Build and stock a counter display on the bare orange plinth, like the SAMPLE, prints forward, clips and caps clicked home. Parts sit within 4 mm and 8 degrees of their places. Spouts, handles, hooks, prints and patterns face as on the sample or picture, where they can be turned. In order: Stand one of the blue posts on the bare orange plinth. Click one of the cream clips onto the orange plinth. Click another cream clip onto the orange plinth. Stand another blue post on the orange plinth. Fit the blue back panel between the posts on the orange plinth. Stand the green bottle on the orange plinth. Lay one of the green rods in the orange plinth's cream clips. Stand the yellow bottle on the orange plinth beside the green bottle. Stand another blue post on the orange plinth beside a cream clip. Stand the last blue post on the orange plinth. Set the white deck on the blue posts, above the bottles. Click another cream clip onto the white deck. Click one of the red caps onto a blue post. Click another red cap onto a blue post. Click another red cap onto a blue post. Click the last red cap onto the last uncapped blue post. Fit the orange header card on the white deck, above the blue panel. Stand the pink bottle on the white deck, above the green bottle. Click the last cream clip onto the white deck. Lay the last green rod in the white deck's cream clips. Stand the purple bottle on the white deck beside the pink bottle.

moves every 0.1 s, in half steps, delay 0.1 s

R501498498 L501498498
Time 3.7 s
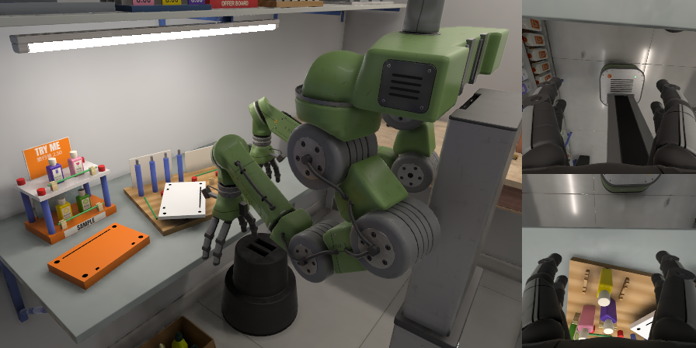C526 R507648534500600500440500420126t518426647i518574647m482574647r482426647e569605493 L488648452500600500560500580126t518574647i518426647m482426647r482574647e536611397

R501494498 L501494498
R501480498e500482500 L501482498e500482500
R503464500e500466500 L503464500e500466500
R503450500e499454502 L503450500e499454502
R503448500e499452502 L501448498e499452502
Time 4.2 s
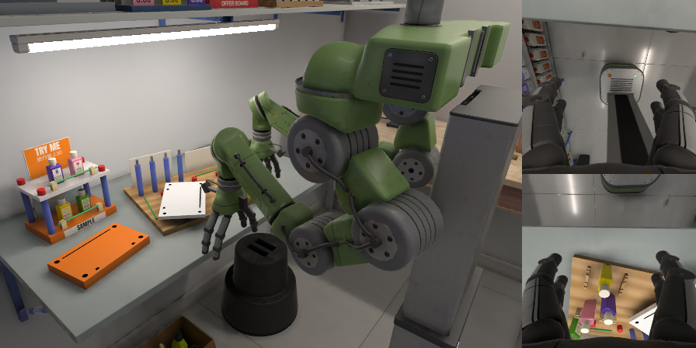C526 R507641534500600500440500420126t518426647i518574647m482574647r482426647e569599493 L488641452500600500560500580126t518574647i518426647m482426647r482574647e536605397

R501448498e499452502 L501450498e499452502
R501454498e500456500 L501454498e500454500
R501458498e500456500 L501456498e500456500
R501464498e500462500 L501464498e500464500
R501478498e500476500 L503478500e503476500
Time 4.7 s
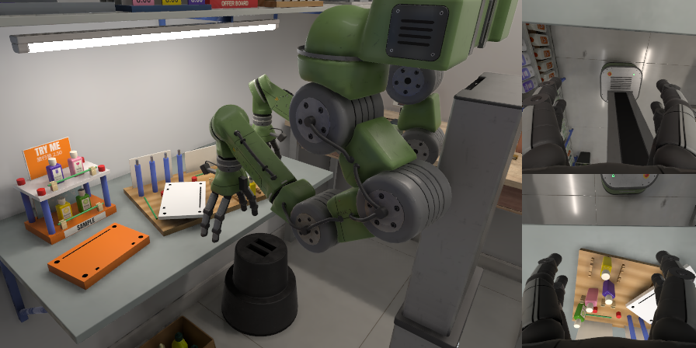C526 R507629534500600500440500420126t518426647i518574647m482574647r482426647e569587493 L488629452500600500560500580126t518574647i518426647m482426647r482574647e536593397

Le500490500
L501500498
L501500498
hold
hold
R514502505500504500500 L504498498502492501500
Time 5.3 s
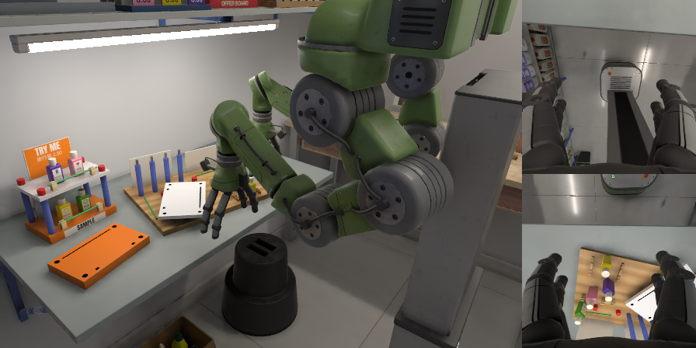C526 R507629534500600500440500420126t518426647i518574647m482574647r482426647e569586493 L488629452500600500560500580126t518574647i518426647m482426647r482574647e536591397

R529508517500508500500 L505496496503482502500
R549514538500516500500 L508496496505470504500
R571516559500526500500 L509496494504460505500
R590518573500532500500 L512496494505450504500
R602516580500536500500 L512494494506444505500
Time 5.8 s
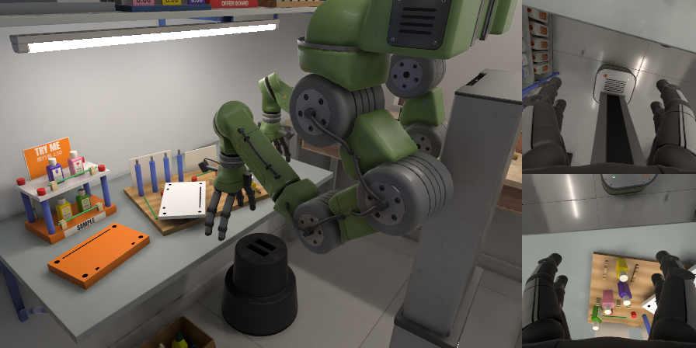C526 R519632544500600500429499430126t518426647i518574647m482574647r482426647e575589495 L489628451497600503538499592126t518574647i518426647m482426647r482574647e538595395

R612512580501538498500 L513492492509438504500
R616508576501540498500 L514492491510432503500e513514482
R618508570501540498500e533498513 L513492490510430503500e513506482
R623504563501540498500 L513490490512430501500
R626502556501538498500 L514490491511430498500
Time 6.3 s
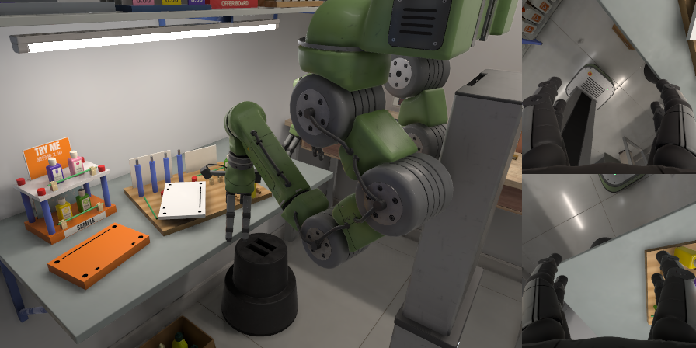C526 R549635565499600499409499460126t518426647i518574647m482574647r482426647e584590499 L492626450490599508479490597126t518574647i518426647m482426647r482574647e541600390

R631504546501540498500 L513490490511430498500e511504483
R632502538501540498500 L513488490511430498500
R635500527501540498500 L516488489514430498500
R638500517501540498500 L514488491515430496500e509506484
R638502507501540498500e519498502 L513488490515430496500e509502484
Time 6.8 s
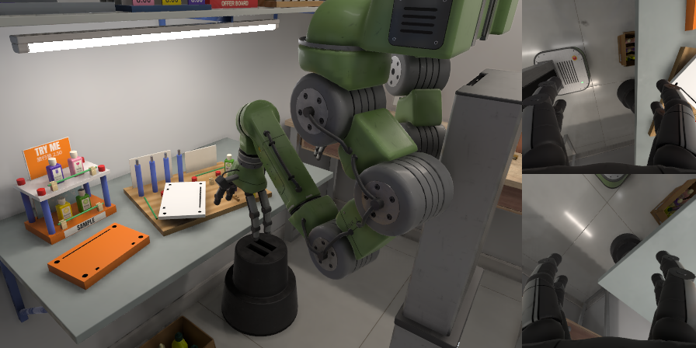C526 R584636575499600499400499495126t518426647i518574647m482574647r482426647e593591501 L496623448485598512425481563126t518574647i518426647m482426647r482574647e544602386

R638502497500540497500e518496499 L514490488515430494500e508504483
R638502487500540497500 L514490488516430495500
R638500477500540497500 L513490490516430495500e506504482
R634502469500538497500e518498496 L512490491518432493500e506502482
R630502458500538497500 L511490488518432493500
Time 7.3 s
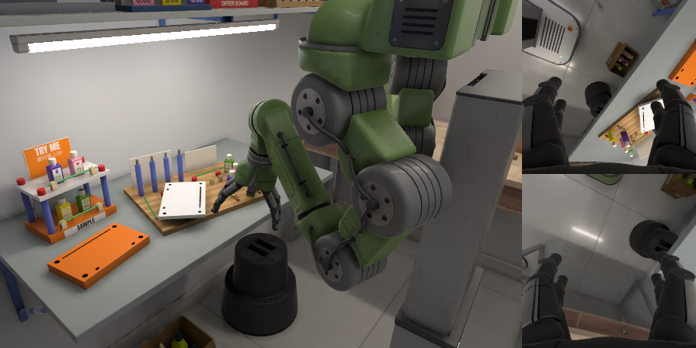C526 R620637573499600500405499532126t518426647i518574647m482574647r482426647e603591500 L499620445480597516402480501126t518574647i518426647m482426647r482574647e546603381

R627502448501540498500 L511490488519432495500
R624500436501540498500 L513490490520434493500e506502479
R619500430500540497500 L512490491519438492500
R608502424500538497500 L510490490518442493500
R595502424498536499500 L509494492516448495500e499502484
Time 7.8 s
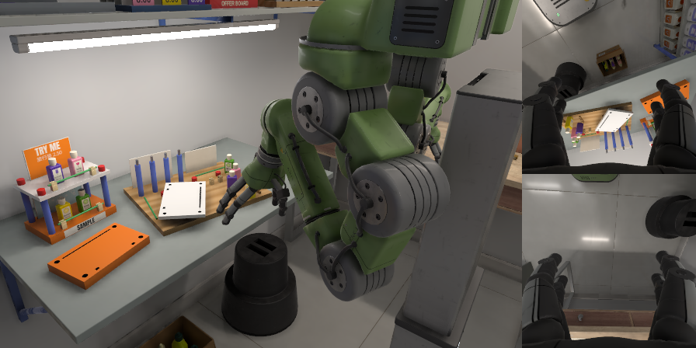C526 R654638557499600501423499563126t518426647i518574647m482574647r482426647e610592496 L502617443475595519419491443126t518574647i518426647m482426647r482574647e546605377

R575500434498528499500 L506494495514458495500
R553500450498520499500 L504494495511468496500
R529500469500512497500 L502498497508480496500
R510498487500506497500
L498500499500498500500
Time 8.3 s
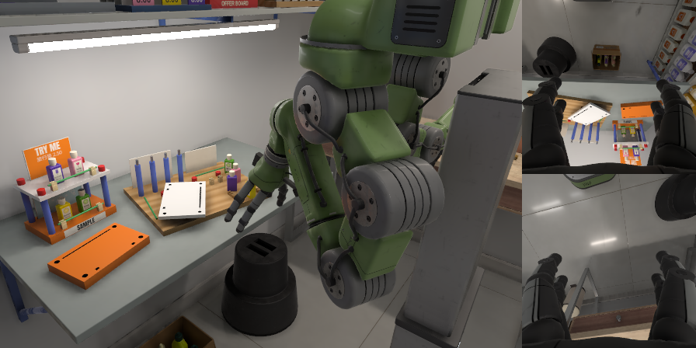C526 R669638544499600501437499578126t518426647i518574647m482574647r482426647e613592493 L504616442472594521439500420126t518574647i518426647m482426647r482574647e546606375

R497500500498500499500
hold
hold
B502498500
B508492499
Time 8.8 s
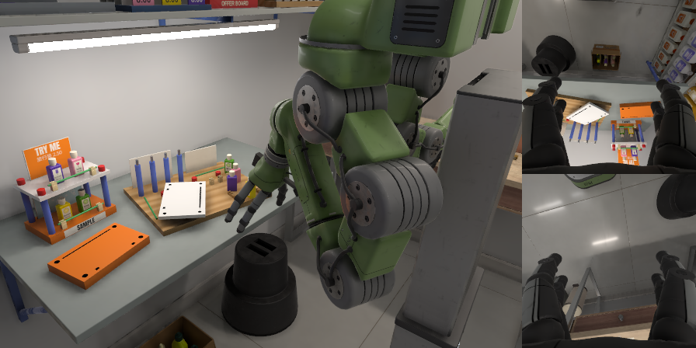C526 R669639544500600500437500578126t518426647i518574647m482574647r482426647e613592493 L504616442472594521440500420126t518574647i518426647m482426647r482574647e546606375

B516484498
B524475498
L496502515498500499500 B531468497
B537462496
B542458496
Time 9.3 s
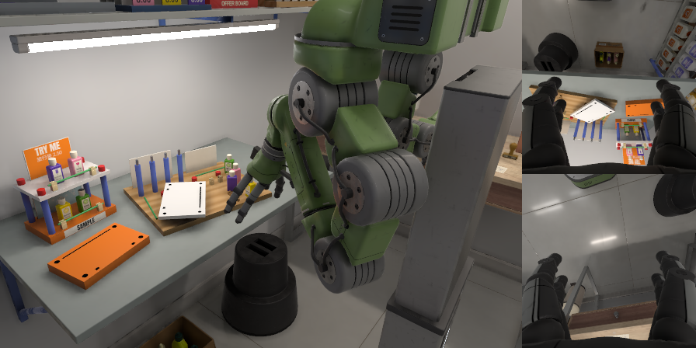C526 R667638559500600500438500578126t518426647i518574647m482574647r482426647e612592512 L502616458473594521439500421126t518574647i518426647m482426647r482574647e543606395

B545454496
B547453496
B547453495
B546454495
B543455496
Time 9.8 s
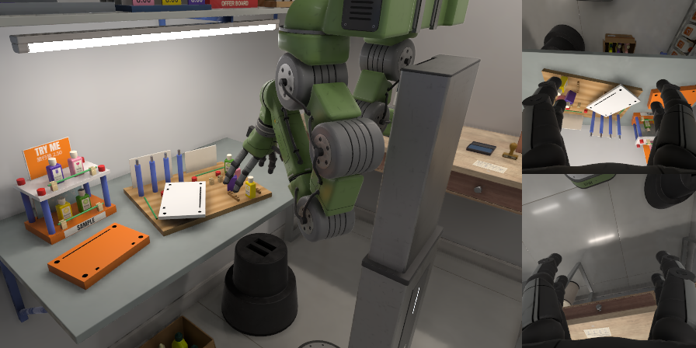C526 R665639593500600500439500579126t518426647i518574647m482574647r482426647e609592546 L498616495473594521438500422126t518574647i518426647m482426647r482574647e538606430

B540459497
B535465497
B528472497
B521479498
B513487498
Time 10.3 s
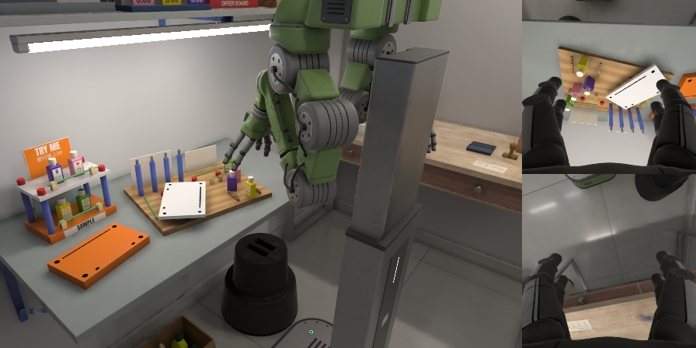C526 R664639620500600499440501580126t518426647i518574647m482574647r482426647e606592570 L495616524473594521437500422126t518574647i518426647m482426647r482574647e535606455

B505494499
hold
hold
R501498498
hold
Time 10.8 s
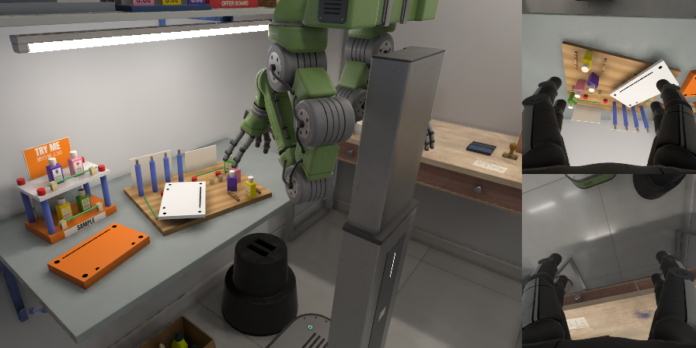C526 R664638621500600500440500580126t518426647i518574647m482574647r482426647e607592572 L495616525473594522437500423126t518574647i518426647m482426647r482574647e535606457

hold
hold
hold
hold
hold
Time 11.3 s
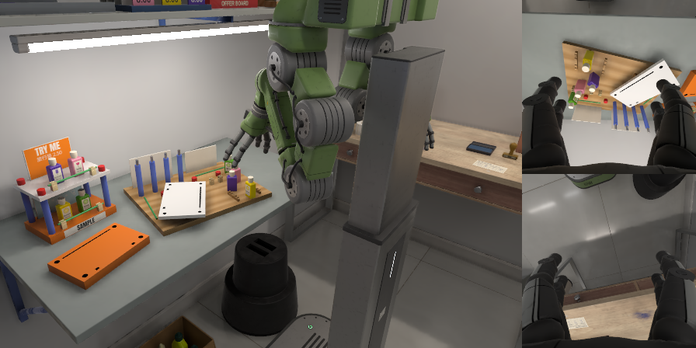C526 R664639622500600500440500580126t518426647i518574647m482574647r482426647e607592573 L495616526473594522437500423126t518574647i518426647m482426647r482574647e535606457

hold
hold
hold
hold
hold
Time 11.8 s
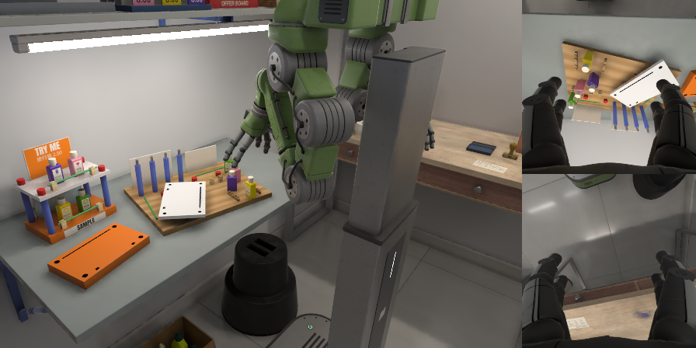C526 R664638621500600500440500580126t518426647i518574647m482574647r482426647e607592572 L495616526473594522437500423126t518574647i518426647m482426647r482574647e535606457

hold
hold
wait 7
L483502512500494497500t500495500i500505500m500505500r500495500
L466504525502488494500t500489500i500511500m500511500r500489500e496498542
L453506529502486494500t500488500i500512500m500512500r500488500
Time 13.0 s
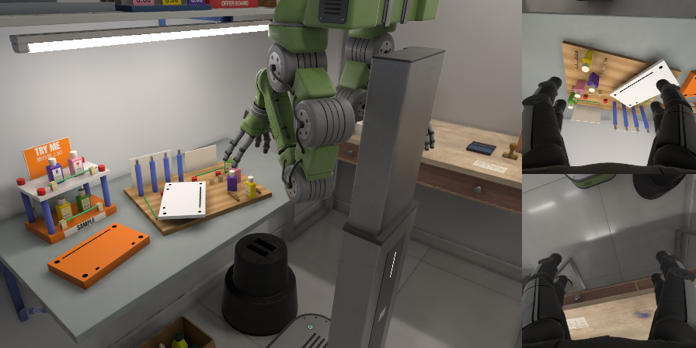C526 R664638621500600500440500580126t518426647i518574647m482574647r482426647e607592572 L493617527474594521439501421126t518571647i518429647m482429647r482571647e534606461

L449506531502484494500t500490500i500511500m500511500r500489500
L447506530502482491500t500493500i500511500m500511500r500489500
L445504529502482491500t500495500i500511500m500511500r500489500
L443504525502482494500t500495500i500511500m500511500r500489500
L443504522502482494500t500494500i500511500m500511500r500489500
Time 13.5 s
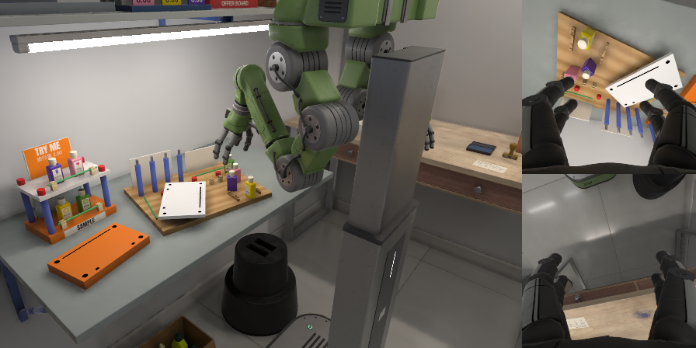C526 R664638622500600500440500580126t518426647i518574647m482574647r482426647e607592572 L480618536478596518452506412094t518557647i518447647m482447647r482553647e528605476

L442504516502482494500t500493500i500511500m500511500r500489500
L442502514502482494500t500492500i500511500m500511500r500489500
L440504512502482494500t500491500i500512500m500512500r500488500
L440504510501482496500t500491500i500512500m500512500r500488500
L440502507501482496500t500491500i500512500m500512500r500488500
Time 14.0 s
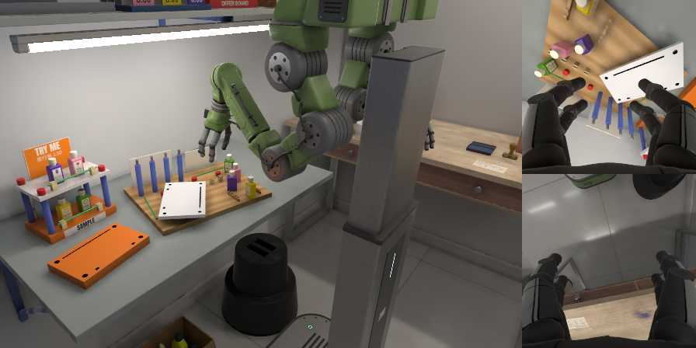C526 R664638621500600500440500580126t518426647i518574647m482574647r482426647e607592572 L464620540482597516468509406066t518545647i518463647m482463647r482537647e518603487

L441502505501482496500t500491500i500511500m500511500r500489500
L440502502499482494500t500488500i500506500m500506500r500494500
L439504501499480494500t500488500i500504500m500504500r500496500
L439502501499482494500t500498499i500503499m500503499r500497499
L440502500499482494500t500494498i500512497m500512497r500488497
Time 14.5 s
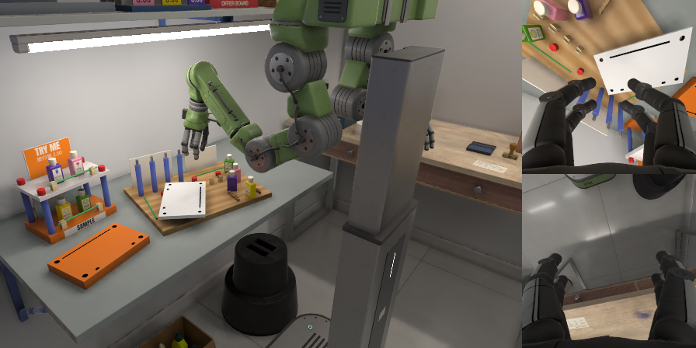C526 R664638622500600500440500580126t518426647i518574647m482574647r482426647e607592572 L448621542485598512485510402039t518529647i518474647m482474647r482525647e507600494

L441502498499482494500t500497500i500501500m500501500r500499500
L440502497499480494500t500495499i500504499m500504499r500496499
L441502495499482494500t500489497i500511496m500511496r500489496
L441502495499482494500t500498501i500496501m500496501r500504501
L441502495498482496500
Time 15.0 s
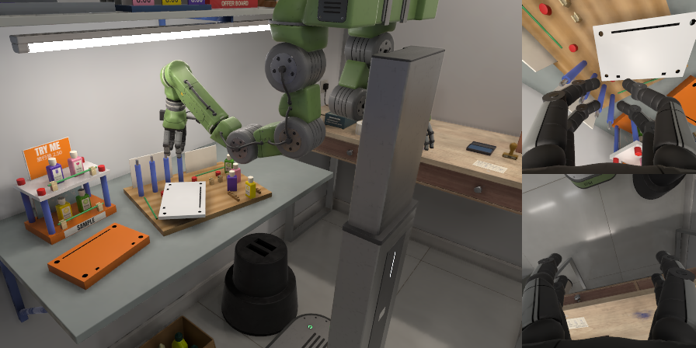C526 R664638622500600500440500580126t518426647i518574647m482574647r482426647e607592572 L432622542490599509503509400021t518521644i518485644m482485644r482515644e493596500

L441500495498482496500t500504502
L441500495498482496500
L439502494496480495500
L441502495496482495500
L442502496498482496500
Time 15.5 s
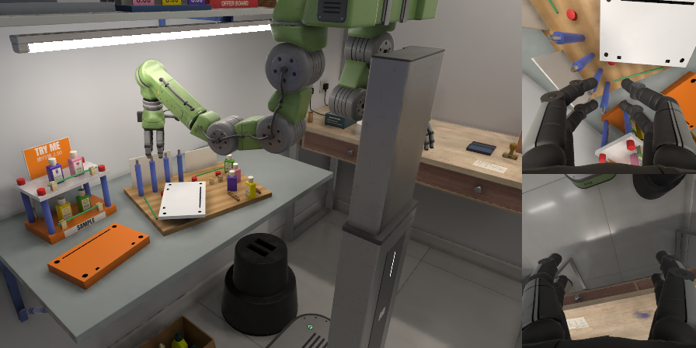C526 R664638622500600500440500580126t518426647i518574647m482574647r482426647e607592572 L416623541495600504521505402032t518524647i518476647m482476647r482524647e479592505

L441504495498482496500
L442506496498482496500
L445510496498482496500
L452516497497484498500
L470528497
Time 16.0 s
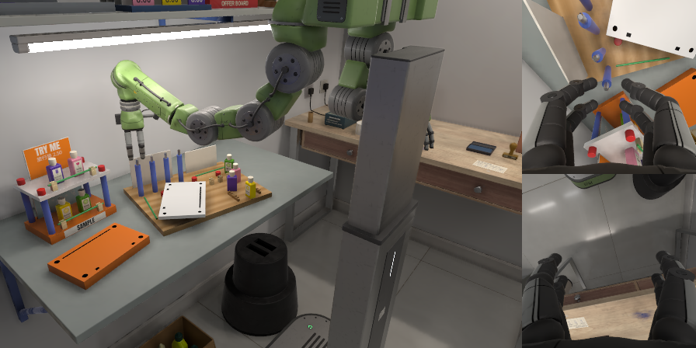C526 R664638622500600500440500580126t518426647i518574647m482574647r482426647e607592572 L400625541500600501537501407032t518524646i518476647m482476647r482524647e465586509

L488538499500496500500
L500546497
L501544498
L501528498
hold
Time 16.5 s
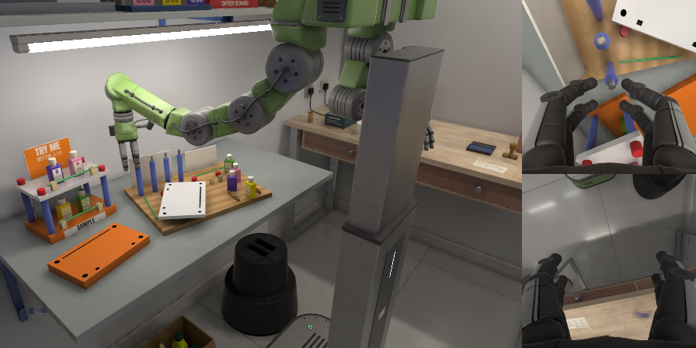C526 R664638621500600500440500580126t518426647i518574647m482574647r482426647e607592572 L397636541501600500540500408032t518524646i518476647m482476647r482524647e465589508

Le510474497
Le510474497
Le508474499
Le508472499
L504498495
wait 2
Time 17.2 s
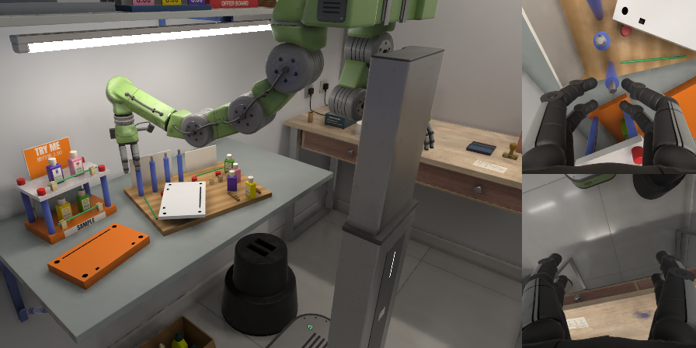C526 R664638621500600500440500580126t518426647i518574647m482574647r482426647e607592572 L397636540500600500539500408032t518524646i518476647m482476647r482524647e465590508

hold
L504516498t500499499i500503499m500503499r500497499
L505536496499502502500t500494498i500509497m500509497r500491497
L505554496t500499500i500503499m500503499r500497499
L502558497t500495499i500508498m500508498r500492498
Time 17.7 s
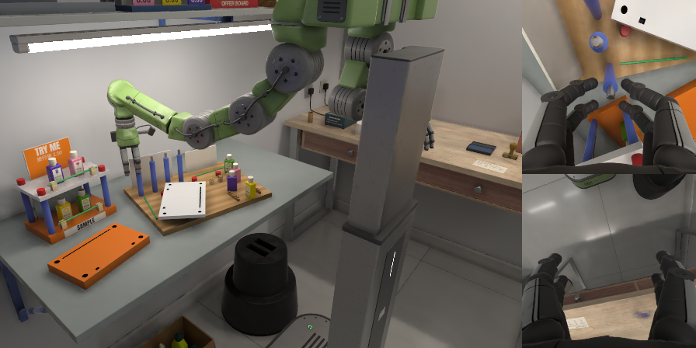C526 R664638621500600500440500580126t518426647i518574647m482574647r482426647e607592572 L398641540500600499539500408025t518521645i518480645m482480645r482520645e467593508

L502556497t500501502i500497502m500497502r500503502
L502544497t500498500i500503500m500503500r500497500
L502526497t500502501i500495502m500495502r500505502
Li500497501m500497501
hold
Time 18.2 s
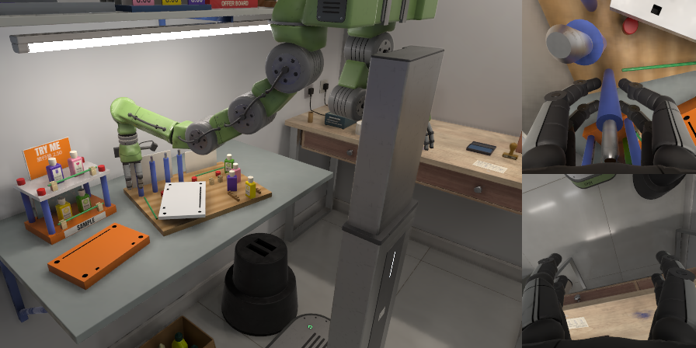C526 R664638621500600500440500580126t518426647i518574647m482574647r482426647e607592572 L398653540500600499539499408024t518521646i518481646m482481646r482519646e468595507

hold
L501498498t500498500i500503500m500503500r500497500
Lt500492500i500505500m500505500r500494500
Lt500490500i500506500m500506500
Lt500495500i500505500m500505500r500494500
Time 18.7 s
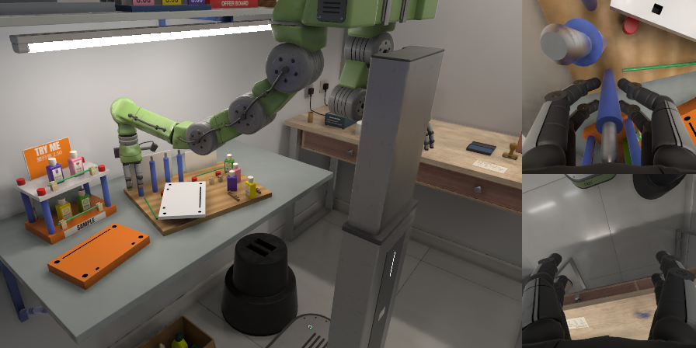C526 R664638622500600500440500580126t518426647i518574647m482574647r482426647e607592572 L398652540500600499539500408017t518515647i518482647m482482647r482518647e468595507

Lt500501500i500501500m500506500r500494500
Lt500495498i500508497m500507497r500493497
Lt500485493i500521491m500519491r500482491
Lt500476489i500531484m500527484r500473484
Lt500478489m500522487
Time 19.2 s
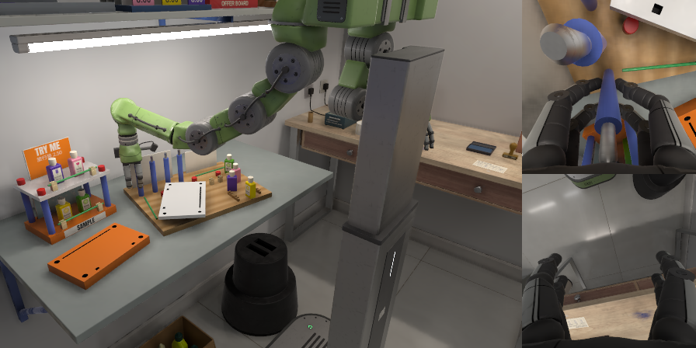C526 R664638621500600500440500580126t518426647i518574647m482574647r482426647e607592572 L398652540500600499539500408013t518513646i518484646m482495642r482506642e468595507

Lt500479490m500519490r500481490
Lt500480491m500517491r500482491
Lt500481491i500529486r500483491
Li500528486m500516491r500484491
L501494498t500483492i500526488m500514493r500485493
L501476498i500525488r500486493
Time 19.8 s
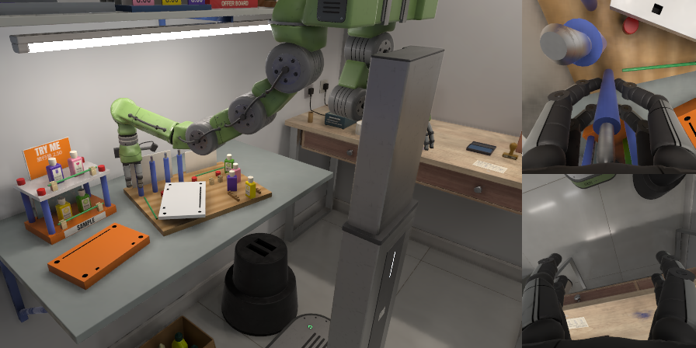C526 R664638621500600500440500580126t518426647i518574647m482574647r482426647e607592572 L398652540500600499539500408012t518513646i518484646m482495643r482505643e468595507

L501458496500502500500t500484492m500513493r500487493
L503454490500510500500t500484493i500524489m500513494
L504460478500522500500r500488494
L506474459500544500500m500512494
L505484441500564500500t500485493i500523490
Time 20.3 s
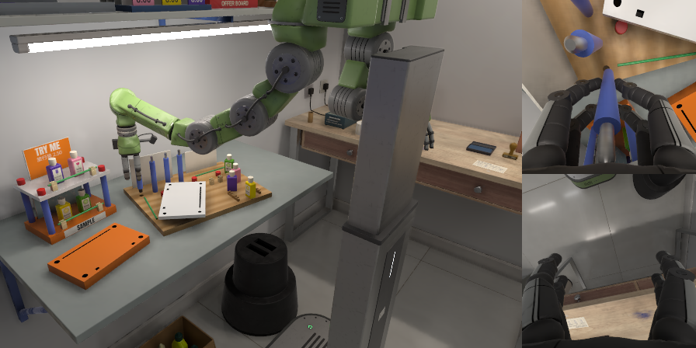C526 R664638622500600500440500580126t518426647i518574647m482574647r482426647e607592572 L398643537499600500527500404013t518513646i518484646m482494643r482505643e468595505

L500494420500586500500
L493500404500602500500
L487502392498608499500
L477500387498610499500i500522490m500511494r500489494
L470498384497610500500
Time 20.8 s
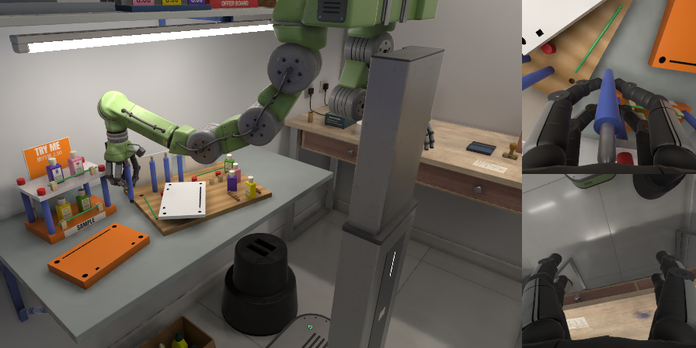C526 R664638621500600500440500580126t518426647i518574647m482574647r482426647e607592572 L397642514499600501446500416013t518513646i518484646m482494643r482505643e469596493

L467498382497610500500
L467496382500610500500
L465496381500610500500
L468494380499610502500
L468492380499610502500
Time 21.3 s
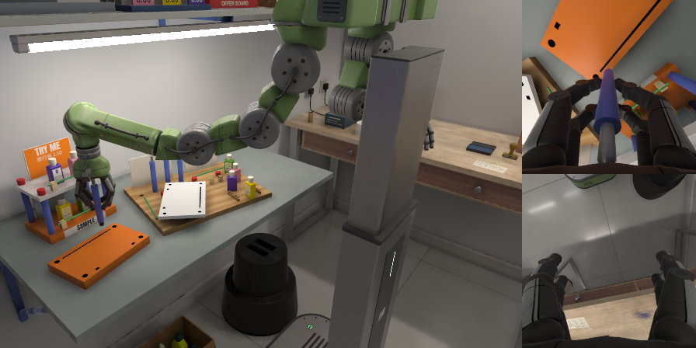C526 R664638621500600500440500580126t518426647i518574647m482574647r482426647e607592572 L387642482500600501400500502013t518513646i518484646m482494643r482505643e463589479

L467490385499608502500
L468490390499602502500
L473494409499584502500
L482502431500564500500
L490514460500538500500
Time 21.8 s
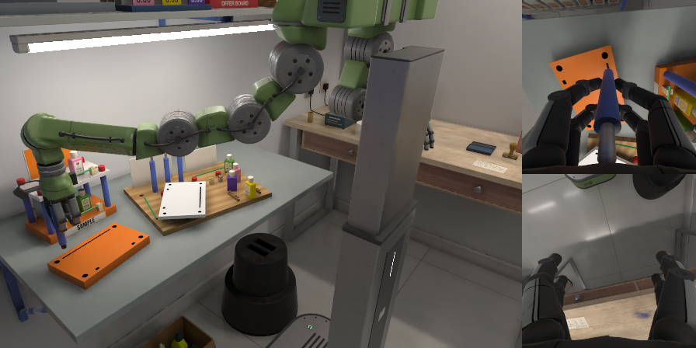C526 R664638621500600500440500580126t518426647i518574647m482574647r482426647e607592572 L379641454501600501438500578013t518513646i518484646m482494643r482505643e454576466

L495522484500516503500
L500516497
L503504500499502502500
hold
hold
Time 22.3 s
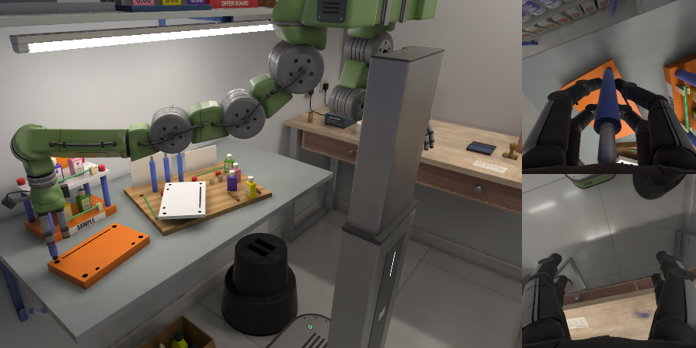C526 R664638621500600500440500580126t518426647i518574647m482574647r482426647e607592572 L378644450501600501448500586013t518513646i518484646m482494643r482505643e453576465

hold
hold
L503498502
hold
hold
L502496501
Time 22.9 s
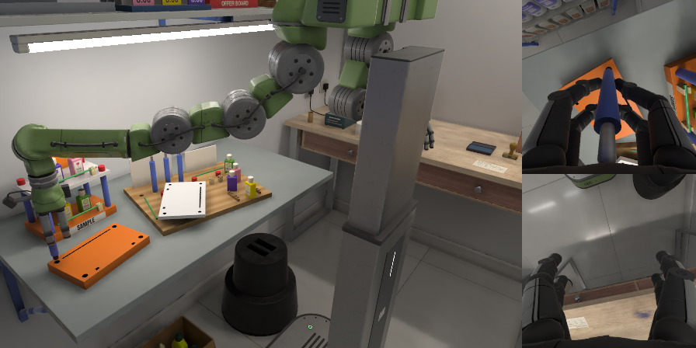C526 R664638621500600500440500580126t518426647i518574647m482574647r482426647e607592572 L378644451500600500448500586013t518513646i518484646m482494643r482505643e453576465

hold
hold
L503504500
L502512501
L502514501
L503514500
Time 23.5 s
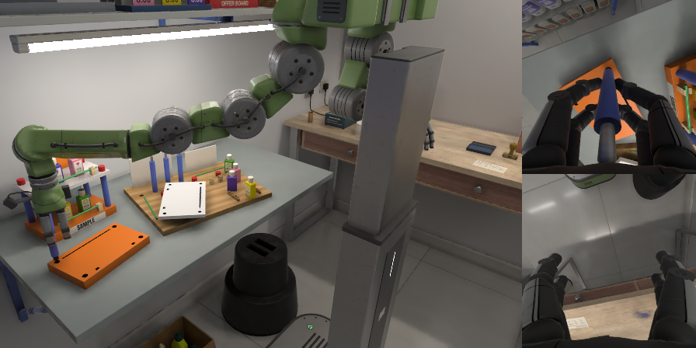C526 R664638621500600500440500580126t518426647i518574647m482574647r482426647e607592572 L378646451500600501448500586013t518513646i518484646m482494643r482505643e453577466

L503514500
L503512500
L503512500501500498500
hold
Lt500484493i500523490m500513494r500487494
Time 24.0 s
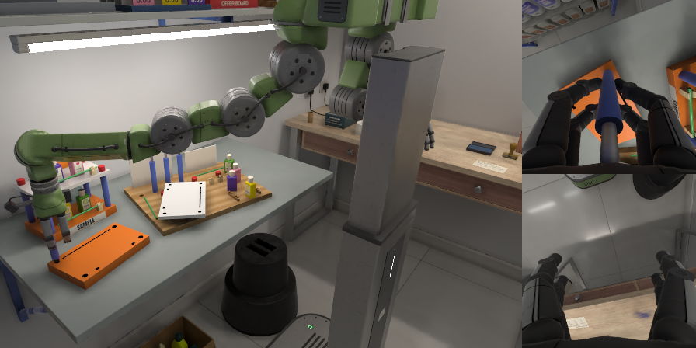C526 R664638621500600500440500580126t518426647i518574647m482574647r482426647e607592572 L378648451500600500448500586012t518513646i518484646m482494643r482505643e452576465

hold
L506512499
L507524500
L507538500
L507546500
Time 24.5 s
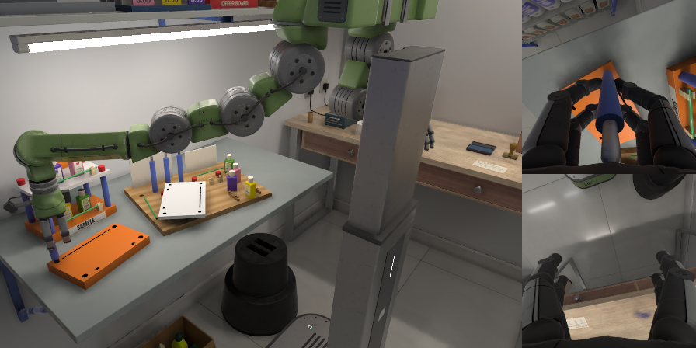C526 R664638621500600500440500580126t518426647i518574647m482574647r482426647e607592572 L377649451499600500448500586012t518513646i518484646m482494643r482505643e452576465

L509552502
L509548502
hold
L510514503
L512500501
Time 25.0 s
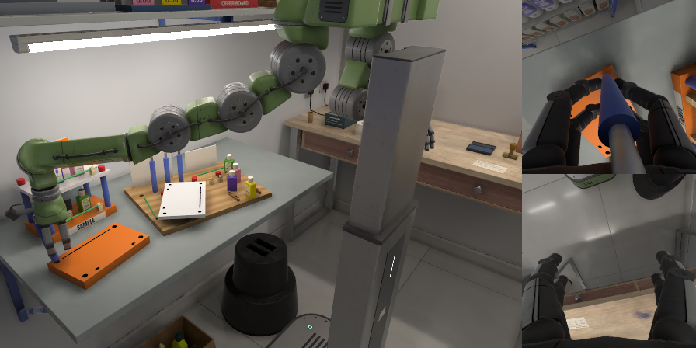C526 R664639621500600500440500580126t518426647i518574647m482574647r482426647e607592572 L377653451499600500448500586012t519513646i518484645m482494643r482505643e451576465

L509494502
L507488500
L507488500
hold
Lt500484493i500521491m500511494r500489494
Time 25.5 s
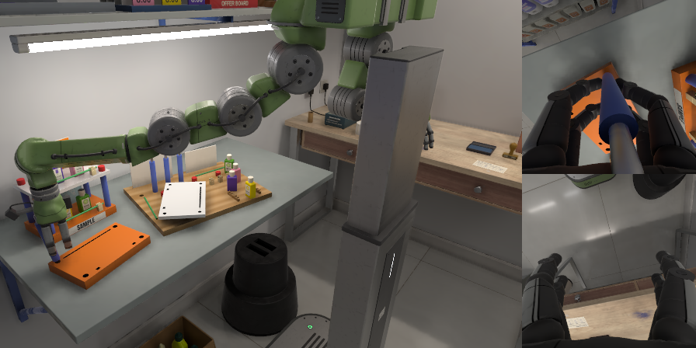C526 R663638621500600500440500580126t518426647i518574647m482574647r482426647e607592572 L377652451501600501448500586013t519514647i518485646m482494643r482505643e452577465

Lt500485493i500520491m500510495r500490495
Lt500489495i500515494m500508496r500492496
L504490501t500496499i500505499m500503499r500497499
L504488501t500501500i500499500m500499500r500501500
L504486501i500499500m500499500r500501500
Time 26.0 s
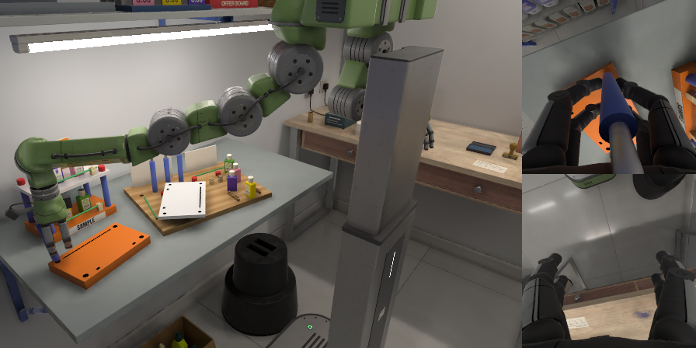C526 R663638621500600500440500580126t518426647i518574647m482574647r482426647e607592572 L378652451501600501448500586015t519515647i518484647m482493644r482506644e452577465

L504488501t500501500i500498500m500498500r500502500
Lt500502500i500498500m500498500r500502500
Lt500506500i500495500m500493501r500507501
Lt499505499i500495500m500490502r500510502
Li500497500m500490502r500510502
